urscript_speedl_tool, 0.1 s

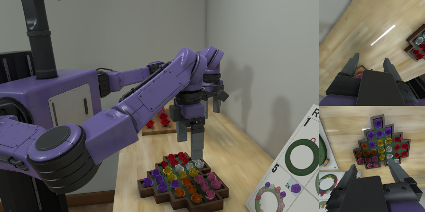R 64 297 577, 0 100 0, -26 0 97, 94. L 184 318 886, 0 100 0, -72 0 -70, 73. Base. Camera 1208, -1 30 95, 100 5 0

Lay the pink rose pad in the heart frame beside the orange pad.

halt
